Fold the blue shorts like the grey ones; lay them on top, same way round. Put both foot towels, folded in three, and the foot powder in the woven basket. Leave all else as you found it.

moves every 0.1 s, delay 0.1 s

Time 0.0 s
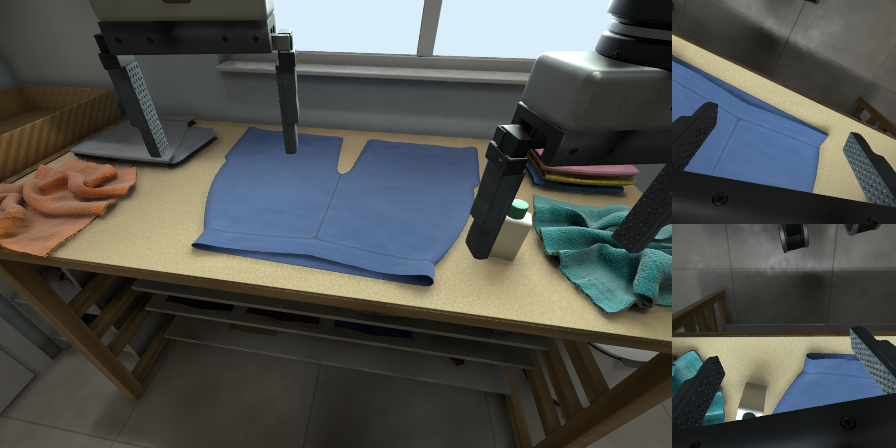C540 R543543292500600500400500495110e611500271 L476534316500600500400500495110e414491280 E497540

hold
R500498500 L500498500
R500494500e500494500 L500494500e500494500
R500488500e500487500 L500488500e500487500
R500483500e500482500 L500482500e500481500
R500478500e500479500 L500478500e500479500
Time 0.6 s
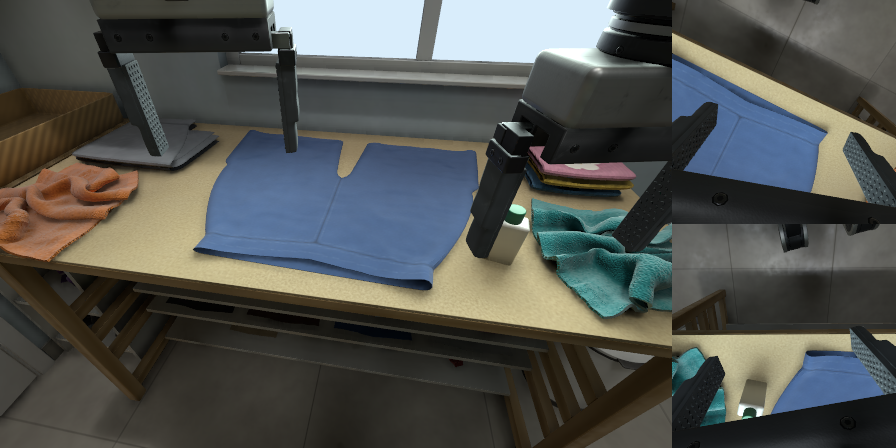C540 R543543292500600500400500495110e611500271 L476534316500600500400500495110e414491280 E497540

R500473500e499477500 L500473500e501477500
R500474500e499477500 L500474500e501477500
R500478500e500478500 L500478500e500478500
R500478500e500478500 L500478500e500478500
R500478500e500478500 L500478500e500478500
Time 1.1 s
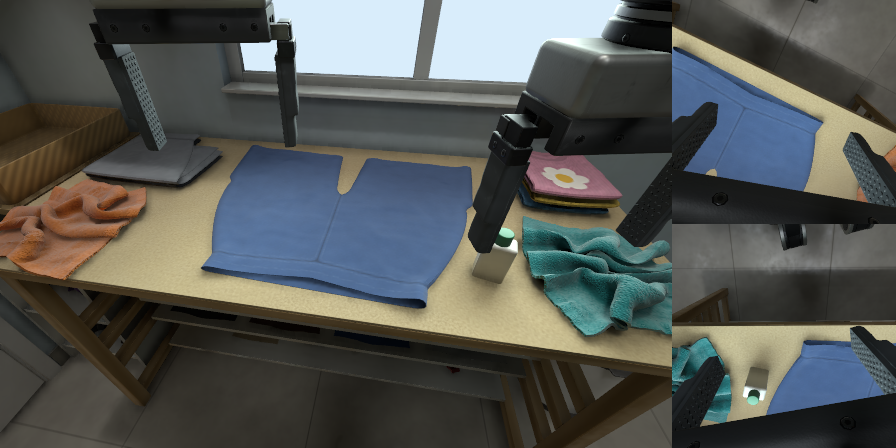C540 R543542292500600500400500495110e611500271 L476533316500600500400500495110e414491280 E497540

R500478500e500478500 L500478500e500478500
R500479500e500478500 L500479500e500478500
R500479500e500478500 L500479500e500478500
R500479500e500479500 L500479500e500479500
R500479500e500480500 L500480500e500480500
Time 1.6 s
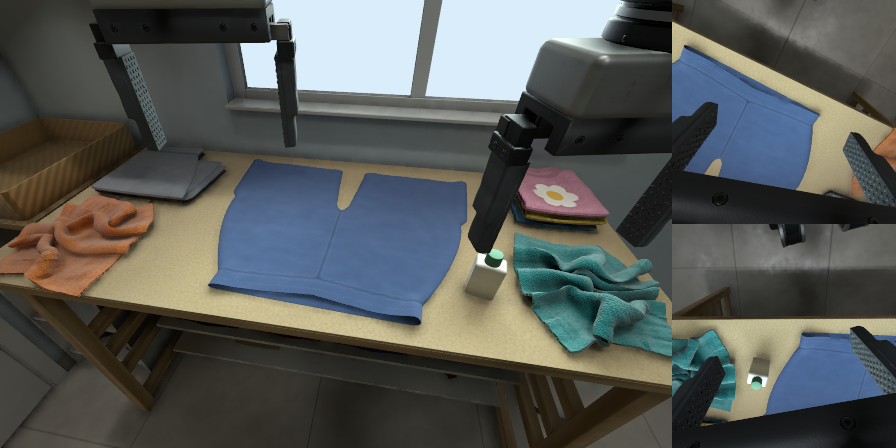C540 R543542292500600500400500495110e611500271 L476533316500600500400500495110e414491280 E497540

R500480500e500480500 L500481500e500480500
R500479500e500479500 L500479500e500479500
R500479500e500479500 L500478500e500479500
R500480500e500479500 L500479500e500480500
R500482500e500480500 L500482500e500480500
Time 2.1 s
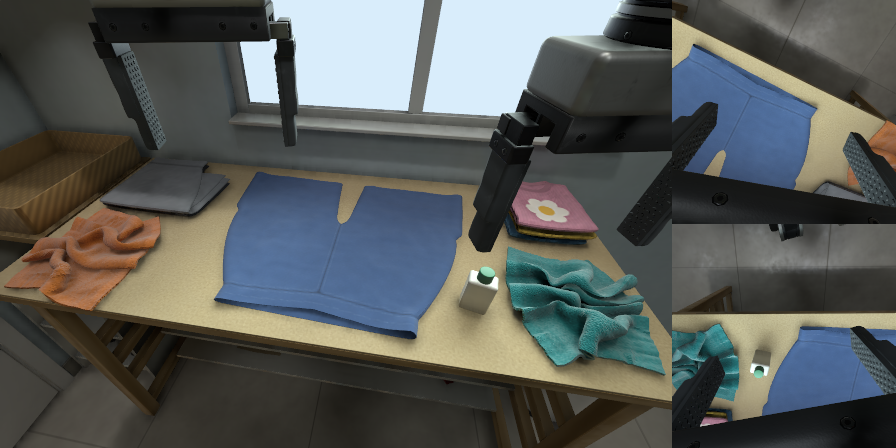C540 R543542292500600500400500495110e611501270 L476532316500600500400500495110e414492280 E497540

R500486500e501482501 L500486500e499482501
R500492500e501488501 L500492500e499488501
hold
hold
hold
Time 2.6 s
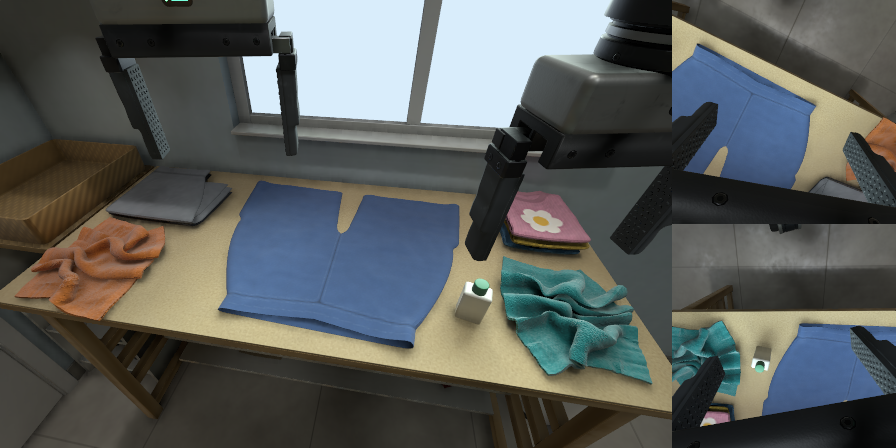C540 R543544292500600500400500495110e611500271 L476535316500600500400500495110e414491280 E497540

hold
hold
E505500
E525500
E557500
E591501
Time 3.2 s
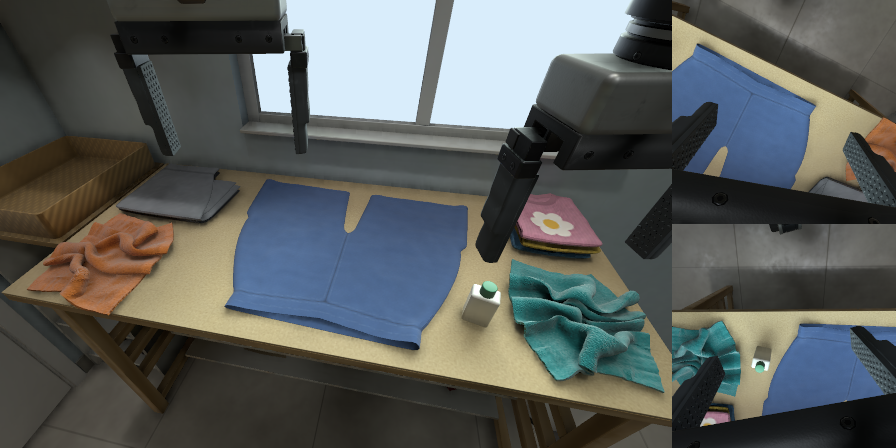C540 R549544288500600500400500504110e614500261 L484534318500600500400500504110e419491288 E502540

E616501
E625501
E617501
E593501
E558500
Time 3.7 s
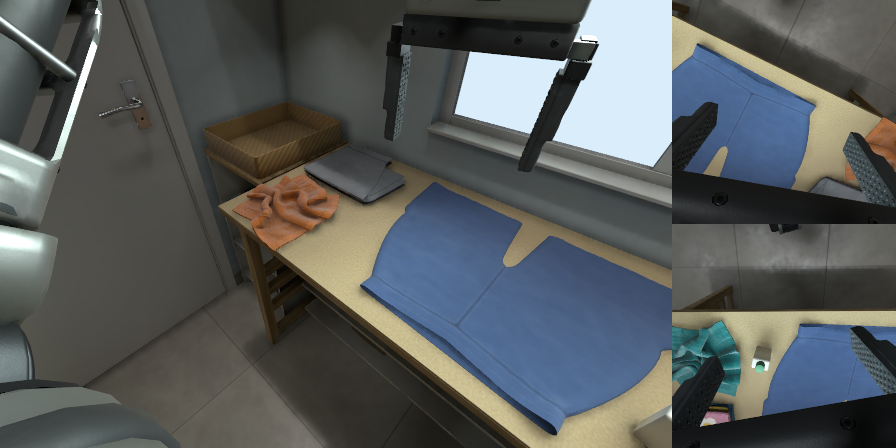C540 R575543251500600500420500560110e613500191 L537534312500600500420500560110e467491324 E536540

hold
hold
hold
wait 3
E498501
E484507
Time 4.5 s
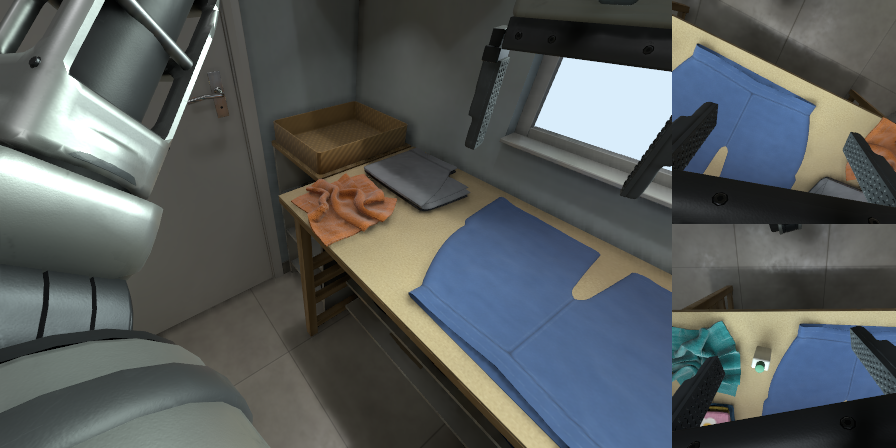C540 R576543243500600500426500568110e609500180 L546534308500600500426500567110e477491327 E542540

E458517
E425529
E393542
E368551
E354557
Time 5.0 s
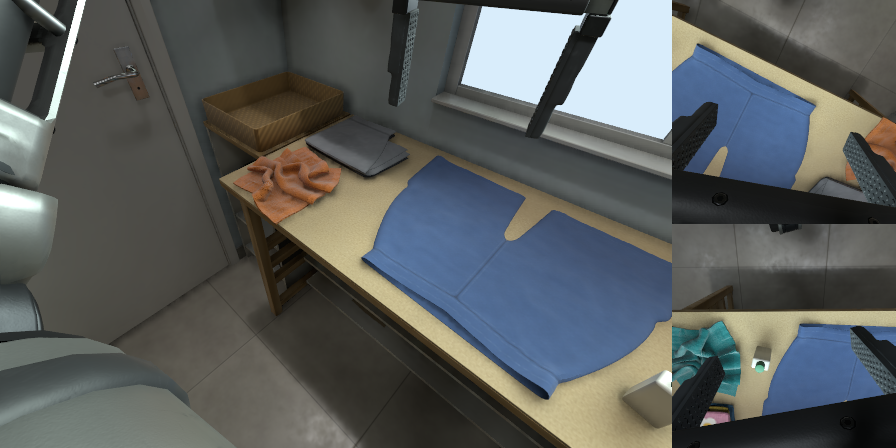C548 R568541268500600500408500540110e619497218 L517531319500600500408500540110e446489315 E523547

E352557
E363553
E385544
E417532
hold
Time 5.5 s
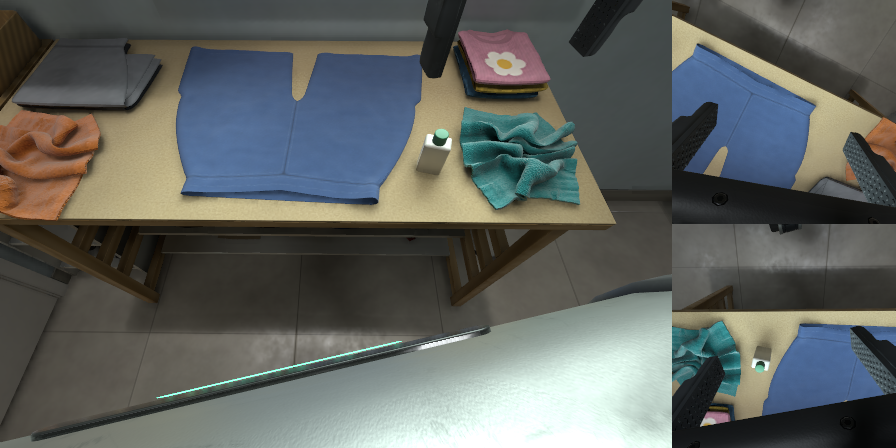C564 R525535306500600500405500469110e596492303 L454526311500600500405500469110e403483261 E482563

hold
hold
hold
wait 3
E502496
E515479
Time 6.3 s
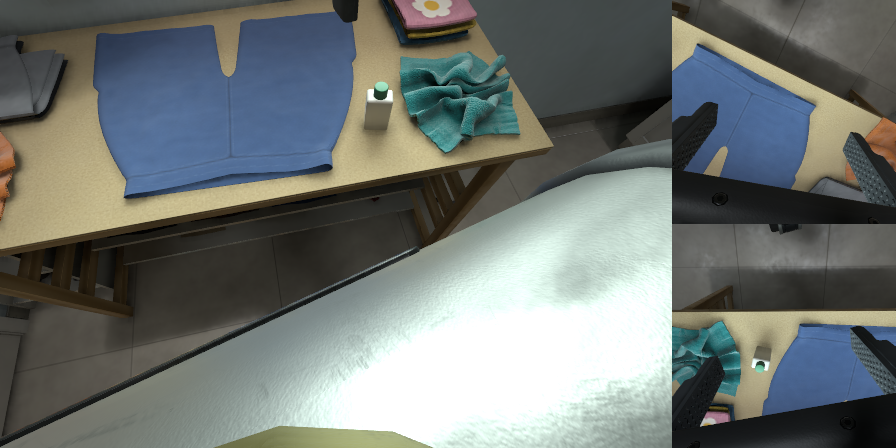C566 R517535309500600500409500459110e588491314 L445525306500600500409500458110e401483250 E475566

E531457
E541443
E535450
hold
hold
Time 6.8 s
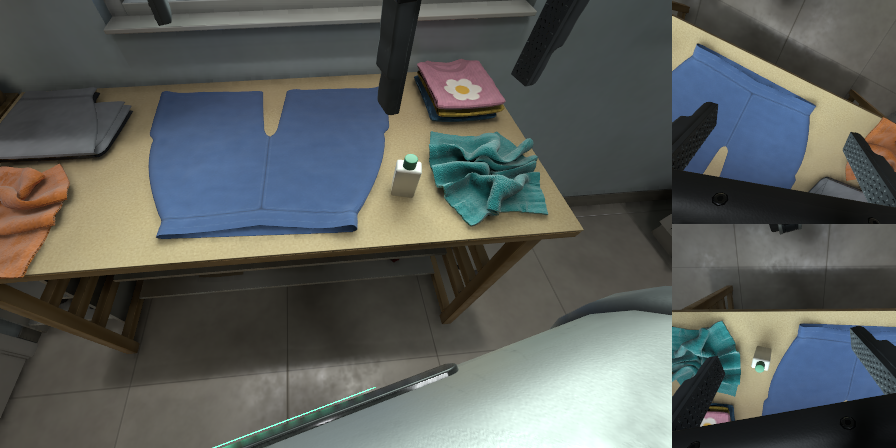C554 R528538303500600500404500473110e599495297 L457529311500600500404500473110e405486262 E484554

hold
hold
hold
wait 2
B505500500
B517500500
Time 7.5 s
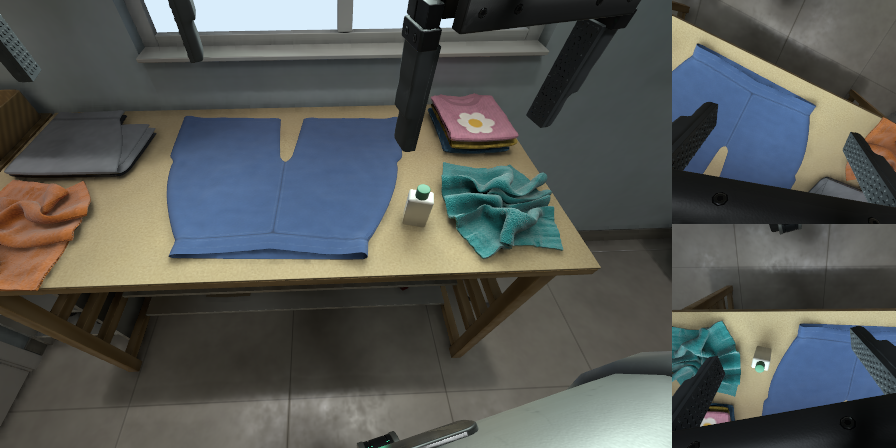C552 R529539302500600500403500475110e600496295 L458530311500600500403500475110e405487264 E485552

B533500500
B546500499
B554500499
B555500499
B549500500
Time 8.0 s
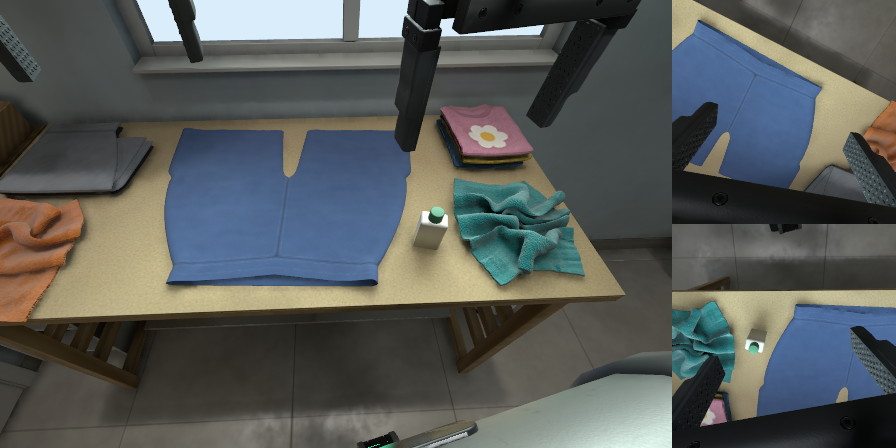C552 R529539302500600500403500475110e599496297 L458530311500600500403500474110e404487266 E485552

B538500500
B523500500
hold
B500500501
B499500502
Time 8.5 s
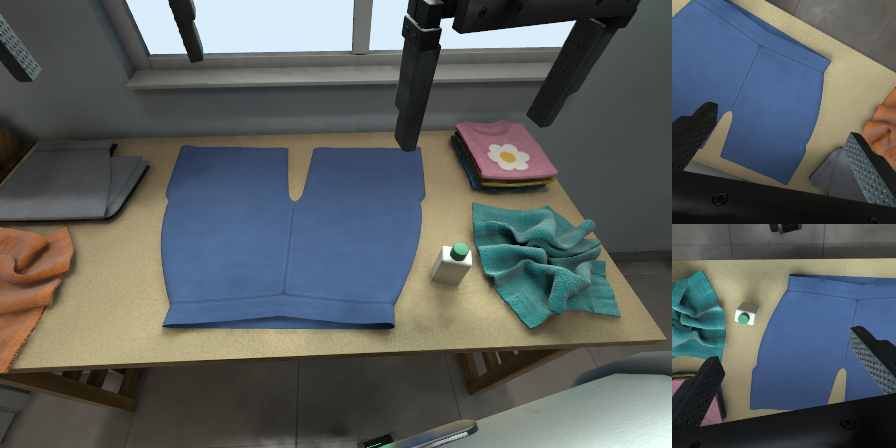C552 R529539302500600500403500475110e600496295 L458530311500600500403500475110e405487264 E485552

B502500504
B504500505
B505500506
B506500507
B507500509
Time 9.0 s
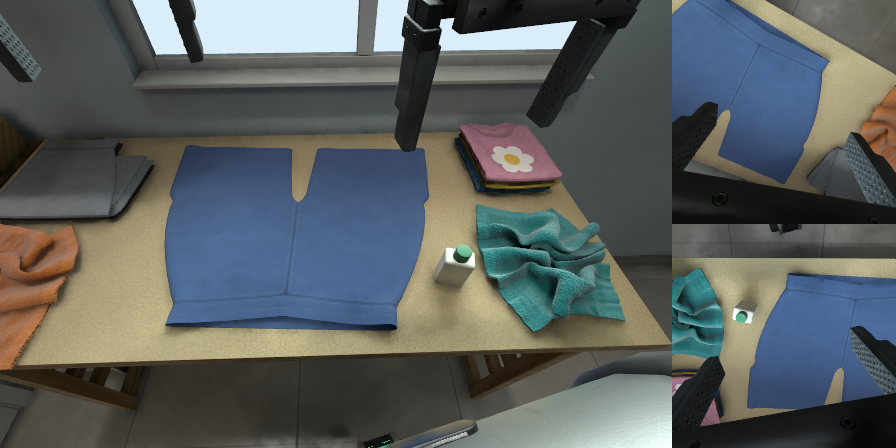C552 R529539302500600500403500475110e600496295 L458530311500600500403500475110e405487264 E485552

B508500510
B508500511
B508500512
B509500513
B510500513
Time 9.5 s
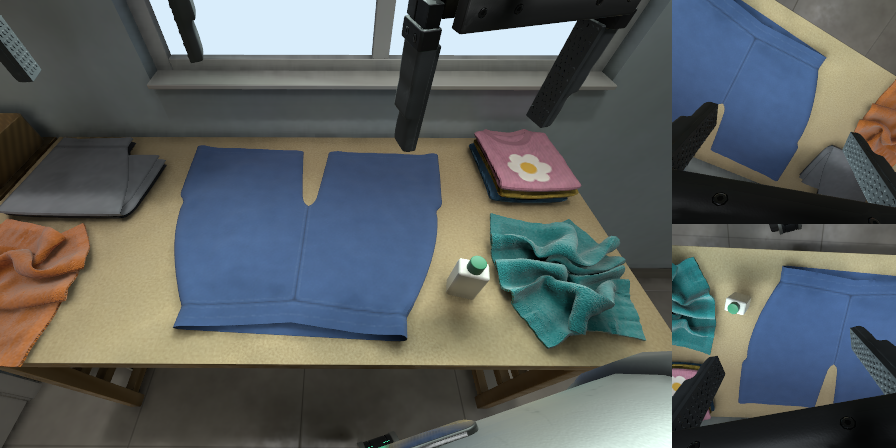C552 R529539302500600500403500475110e600496296 L458530311500600500403500475110e405487264 E485552

B510500514
B510500514
B511500515
B511500515
B511501515
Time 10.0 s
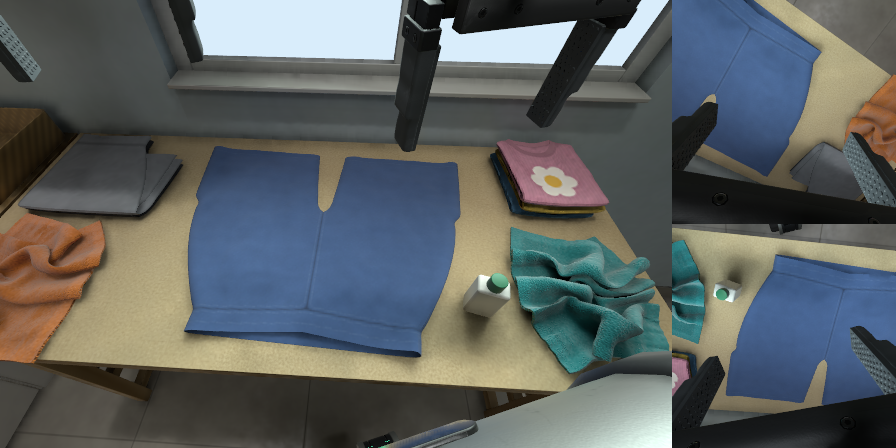C552 R529539302500600500403500475110e599496296 L458530311500600500403500474110e405487264 E485552

B511501515
B511500515
B510500515
B510500514
B510500514
